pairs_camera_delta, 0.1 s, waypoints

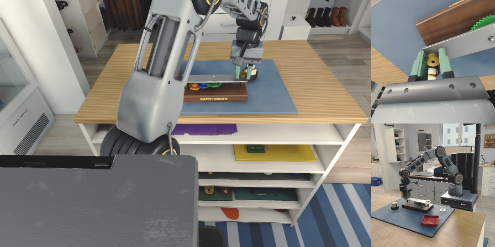R 196 -171 771, 5 73 68, -97 -13 21, 24. Base. Camera 503, -5 -73 -68

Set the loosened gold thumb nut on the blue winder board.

position x=+0 y=+1 z=+1 rotation rx=-2.4 ry=-41.2 rz=-38.2 grip=-11 | base forward=+0 left=+0 turn_left=+0.0
